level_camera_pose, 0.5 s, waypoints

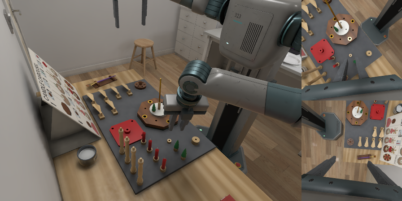R -82 278 952, 0 100 0, -88 0 -47, 128. L 123 490 472, -2 97 26, 100 0 7, 30. Base. Camera 622, 4 62 78, 100 -6 0
R479569488500600500412500453128 L531622368498597526600500507030 B500500500

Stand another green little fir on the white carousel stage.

R480569488 L542631351492597523596501529030
